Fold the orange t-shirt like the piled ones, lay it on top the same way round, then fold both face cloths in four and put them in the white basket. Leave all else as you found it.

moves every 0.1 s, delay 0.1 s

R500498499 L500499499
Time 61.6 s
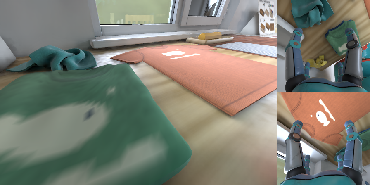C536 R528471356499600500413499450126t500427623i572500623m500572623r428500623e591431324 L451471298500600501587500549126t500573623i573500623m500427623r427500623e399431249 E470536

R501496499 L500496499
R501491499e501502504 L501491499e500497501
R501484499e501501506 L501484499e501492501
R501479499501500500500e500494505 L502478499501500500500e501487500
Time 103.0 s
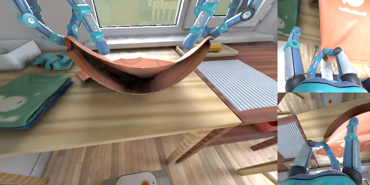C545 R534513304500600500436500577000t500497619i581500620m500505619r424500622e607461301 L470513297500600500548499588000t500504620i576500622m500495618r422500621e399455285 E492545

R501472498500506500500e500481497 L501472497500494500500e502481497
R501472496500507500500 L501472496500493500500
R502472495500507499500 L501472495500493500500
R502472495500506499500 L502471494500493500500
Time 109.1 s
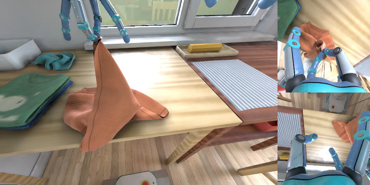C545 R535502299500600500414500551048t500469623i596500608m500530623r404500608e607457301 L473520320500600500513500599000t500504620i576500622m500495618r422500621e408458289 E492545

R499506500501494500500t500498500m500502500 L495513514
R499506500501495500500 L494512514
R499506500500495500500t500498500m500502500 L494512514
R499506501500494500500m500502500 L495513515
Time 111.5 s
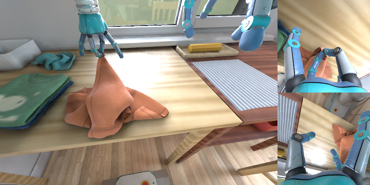C545 R533512301500600500402500522061t500463623i596500608m500537623r404500608e605464302 L465541343500600501513499599000t500504620i576500622m500495618r422500621e417472291 E492545

R487506493502497500500t500501500m500498500
R485508492503496500500m500499500
R483509491503495500500m500499500 L500498499
R481510491503495500500
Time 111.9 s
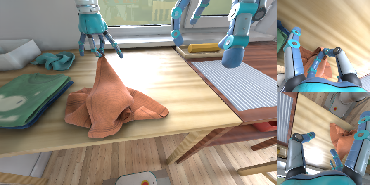C545 R527516299500600503402499517060t500463623i596500608m500536623r404500608e599466305 L465541343500600501512499599000t500504620i576500622m500495618r422500621e417472291 E492545

R481510491503495500500m500499500
R482510491503495501500t500501500
R482509490503495501500m500499500
R481509490502494500500t500504499i499500501m500493498r501500501
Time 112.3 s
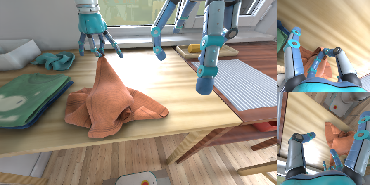C545 R519521295499600507400499510059t500464623i596500608m500536623r404500608e590470308 L465541343500600501512499599000t500504620i576500622m500495618r422500621e417472291 E492545

R481509490502494500500t500501500i501500500m500499500r499500500
R481509490503495500500
R482509490503495501500
R482509490503496501500
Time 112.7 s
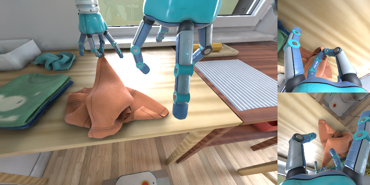C545 R510525292499599511400499501054t500466623i597500608m500534623r403500608e579473310 L465541343500600501512499599000t500504620i576500622m500495618r422500621e417472291 E492545

R482509490502497500500
R481508490502498500500
R481508489502498500500
R481509489502498500500
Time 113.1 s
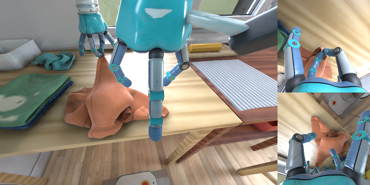C545 R502530288498599514400498496055t500465623i597500608m500534623r405500609e569476310 L465541343500600501512499599000t500504620i576500622m500495618r422500621e417472291 E492545

R481508489502498500500
R482508489502498500500
R482508489502497500500
R481507489502497500500
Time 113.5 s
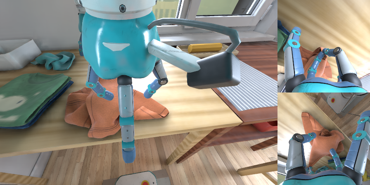C545 R494534283498599517400499493056t500465623i597500608m500534623r405500610e558479309 L465541343500600500512500599000t500504620i576500622m500495618r422500621e417472291 E492545

R481507489502498500500
R484506490502498500500
R486506491
R489504493501499501500
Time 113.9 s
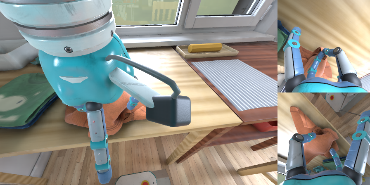C545 R486538279498598520401500489056t500465623i597500608m500534623r405500610e549481307 L465541343500600500512500599000t500504620i576500622m500495618r422500621e417472291 E492545

R492502494501499501500
hold
hold
R500499499
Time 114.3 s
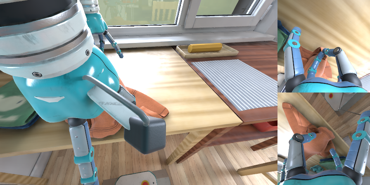C545 R482539277497598521401499488056t500465623i597500608m500534623r405500610e545482305 L465541343500600501512499599000t500504620i576500622m500495618r422500621e417472291 E492545

hold
R500499499
hold
R500500500
R500503500e499498500
R500507500
R500509500
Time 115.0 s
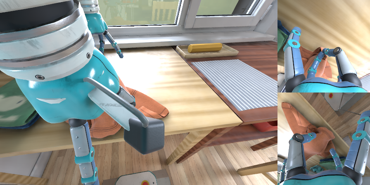C545 R482540277497598521401499488056t500465623i597500608m500534623r405500610e545482305 L465541343500600500512500599000t500504620i576500622m500495618r422500621e417472291 E492545

R499512501
R499514501
R499516501500500499500
R499516501
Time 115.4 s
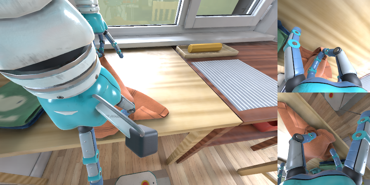C545 R482546278497598521401499488056t500465623i597500608m500534623r405500610e545484305 L465541343500600501512499599000t500504620i576500622m500495618r422500621e417472291 E492545

R500516501t500501500m500499500
R499516501
R499515501
R500512501
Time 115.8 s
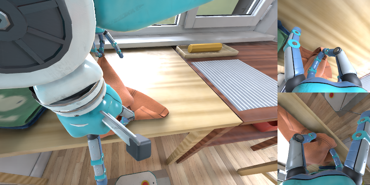C545 R482554279498598521401500488054t500466623i597500608m500534623r405500610e544488303 L465541343500600501512499599000t500504620i576500622m500495618r422500621e417472291 E492545

R500510501
R500507500
R499504500
hold
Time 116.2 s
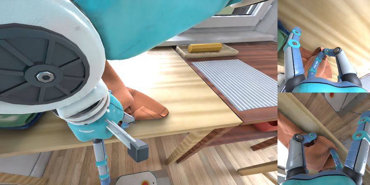C545 R482559280498598521401500488054t500466623i597500608m500534623r405500610e545491303 L465541343500600501512499599000t500504620i576500622m500495618r422500621e417472291 E492545

R500500499
hold
hold
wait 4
R500500499
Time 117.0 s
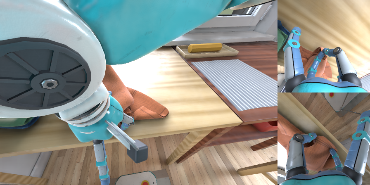C545 R481559280498598521401500488054t500466623i597500608m500534623r405500610e544491302 L465541343500600501512499599000t500504620i576500622m500495618r422500621e417472291 E492545

hold
R500501499
R500501500
R501501499
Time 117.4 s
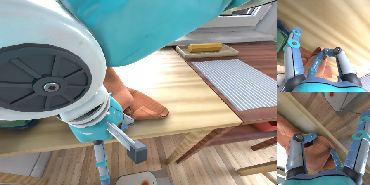C545 R481560280498598521401500488054t500466623i597500608m500534623r405500610e544492302 L465541343500600501512499599000t500504620i576500622m500495618r422500621e417472291 E492545

R501501499
R500501499
Rm500501500
Rm500501500
R501501500
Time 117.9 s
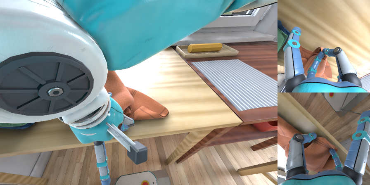C545 R481561280497598521401500488053t500466623i597500608m500533623r405500609e544492302 L465541343500600501512499599000t500504620i576500622m500495618r422500621e417472291 E492545

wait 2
Rr498500498
Rm500501501
Rr498500497
Rm500502501r497500497
Rt500505499i499500501m500495499r499500499
R500500499t500515495i497500503m500479493r501500501
Rt500524490i495500504m500467485r504500503
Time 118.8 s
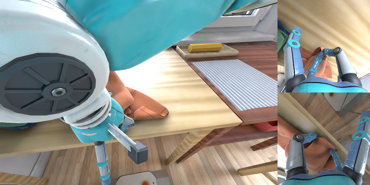C545 R481561280497598521401500488052t500467623i597500608m500533622r405500609e545492302 L465541343500600501512499599000t500504620i576500622m500495618r422500621e417472291 E492545

R500500500t500521491i494500505m500471486r506500505
R500500500t500509498i495500504m500489497r507500505
Rt500498504i495500504m500504506r505500504
R500500499t500496505i495500504m500508508r504500503
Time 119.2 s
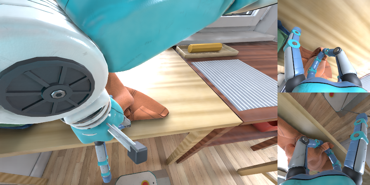C545 R481561280498598521401500488002t500489615i591500613m500505612r411500614e545492302 L465541343500600500513500599000t500504620i576500622m500495618r422500621e417472291 E492545

R500500499t500498504i494500504m500506506
R500500499t500501502i497500502m500502503
R500500499i500500499m500500502r500500499
Rt500502501i501500499m500500502r498500498
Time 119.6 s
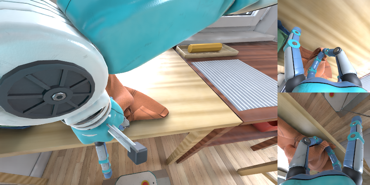C545 R481561280498598521401500488011t500486620i585500618m500511619r413500616e544493302 L465541343500600501512499599000t500504620i576500622m500495618r422500621e416472291 E492545

Rt500500502m500502503r497500497
Rt500498501i502500499m500503502
Rt500492502i505500496m500510503
R500501499t500485502i509500493m500516503r492500493
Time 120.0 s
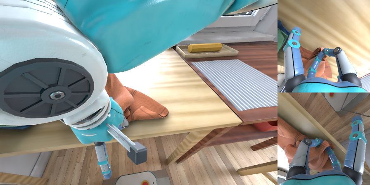C545 R481561280498598521401500488008t500488621i586500616m500510620r414500616e544493302 L465541343500600501512499599000t500504620i576500622m500495618r422500621e416472291 E492545

R500500499t500484502i509500493m500518503r493500494
Rt500485502m500518503r493500494
Rt500489501m500516502r495500496
Rt500491501m500514502r497500497
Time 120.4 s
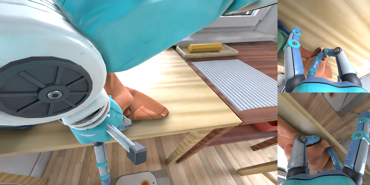C545 R481561280498598521401500488034t500475622i596500609m500522621r410500614e544492302 L465541343500600501512499599000t500504620i576500622m500495618r422500621e417472291 E492545

R501501500m500512502r496500497
Rt500501500m500499501r495500496
R500500500t500515496i498500502m500481494r497500497
Rt500526489i496500504m500466483r501500501
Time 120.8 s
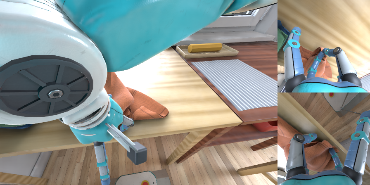C545 R481561280497598521401500488048t500468623i596500608m500529622r407500612e544492302 L465541343500600501512499599000t500504620i576500622m500495618r422500621e416472291 E492545

Rt500530483i493500505m500461473r505500504
Rt500491504i501500499m500513506r498500498
R500500499t500482509m500526513
Rt500480510i505500496m500530513
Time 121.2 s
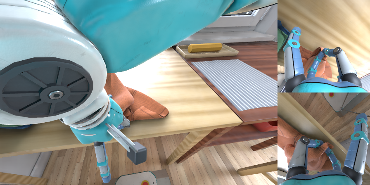C545 R481561280498598521401500488002t500489615i591500612m500505612r408500612e544493302 L465541343500600500513499599000t500504620i576500622m500495618r422500621e417472291 E492545

R500500499t500493503m500514505
R501502500t500496501m500510503r499500499
hold
R501501500t500495500m500508502
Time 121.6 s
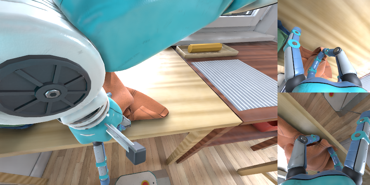C545 R481561280497598521401500488035t500476623i596500608m500524622r404500609e544492302 L465541343500600501512499599000t500504620i576500622m500495618r422500621e417472291 E492545

hold
Rt500502500m500499501
Rt500514496i498500502m500484494r503500502
R500500500t500524489i496500504m500470483r504500504
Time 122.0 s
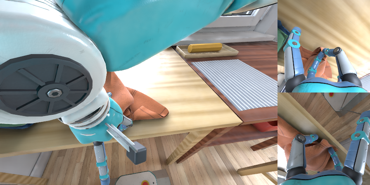C545 R481561280497598521401500488040t500472623i596500608m500525622r404500608e544492302 L465541343500600501512499599000t500504620i576500622m500495618r422500621e416472291 E492545

Rt500528483i494500505m500464474r505500504
R500499499t500515492i494500505m500480488r505500504
Rt500504500i495500504m500495500r505500504
R500500499t500501502i495500504m500499502r505500504
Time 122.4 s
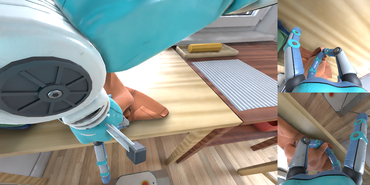C545 R481561280498598521401500488000t500491615i591500613m500505613r409500613e544493302 L465541343500600500513500599000t500504620i576500622m500495618r422500621e417472291 E492545

R500501499t500501502i495500504m500500503r506500504
R500501499t500502501m500501503
R500501499t500502501m500502504r506500504
Rt500501502i500500499m500502504r506500503
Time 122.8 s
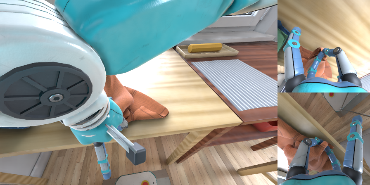C545 R481562280498598521401500488002t500490619i586500617m500505617r413500616e544493302 L465541343500600501513499599000t500504620i576500622m500495618r422500621e417472291 E492545

Rt500500502i502500498m500502503r505500503
Rt500498502i504500497m500503503r502500501
R500501500t500495502i507500495m500506503r495500497
Rt500491502i509500494m500510503r491500493
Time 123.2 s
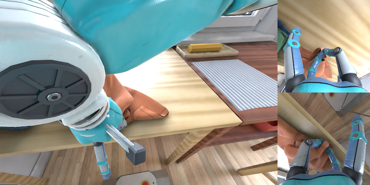C545 R481561280498598521401500488002t500491621i586500616m500507620r416500617e544493302 L465541343500600501512499599000t500504620i576500622m500495618r422500621e417472291 E492545

R500500500t500490502i508500494m500512503r490500492
Rt500490503m500513504r491500493
Rt500492503m500512504r496500497
Rt500500501m500501501
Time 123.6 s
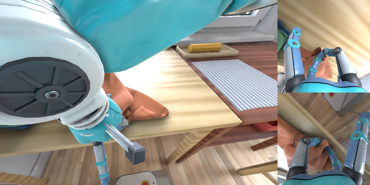C545 R481561280498598521401500488016t500484622i595500609m500513621r405500609e544493302 L465541343500600501512499599000t500504620i576500622m500495618r422500621e417472291 E492545

Rt500507498i498500501m500491497r504500503
Rt500513494i496500504m500482491r505500504
Rt500514492i495500504m500481489r505500504
R500499499t500514491i495500504m500481486r505500504
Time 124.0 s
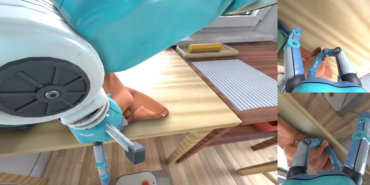C545 R481561280498598521401500488004t500489620i594500611m500507619r407500611e544493302 L465541343500600501512499599000t500504620i576500622m500495618r422500621e417472291 E492545

Rt500507496i495500504m500489494r505500504
R500499499t500501500i495500504m500498500r505500504
R500500499i494500504r506500504
Rt500501500m500499500
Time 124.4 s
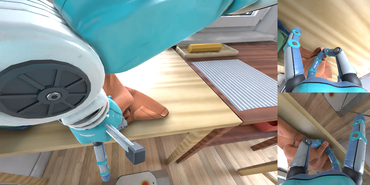C545 R481562280498598521401500488001t500491620i589500615m500506618r411500614e544493302 L465541343500600501513499599000t500504620i576500622m500495618r422500621e417472291 E492545

R500501499r506500504
Ri496500502r506500503
R500500499i496500502r506500503
Rt500506498m500492496
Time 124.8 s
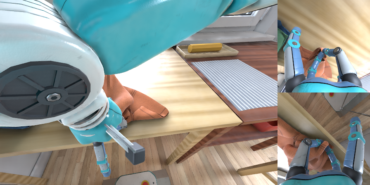C545 R481562280498598521401500488002t500490620i582500619m500506619r416500618e544493302 L465541343500600501512499599000t500504620i576500622m500495618r422500621e416472291 E492545

Rt500513492i498500501m500483488r505500502
Rt500518488i497500501m500476481r505500503
Rt500517489m500478483
Rt500522483i497500501m500472474
R499501499t500523481i498500501m500470471r506500503
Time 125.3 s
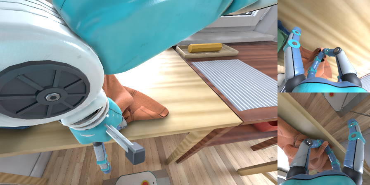C545 R481561280498598521401500488000t500491620i578500621m500505619r419500619e544493302 L465541343500600500512500599000t500504620i576500622m500495618r422500621e417472291 E492545

Rt500523481r505500502
Rr505500502
R500500499
Rr504500502
hold
Ri499500500
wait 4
R500498500
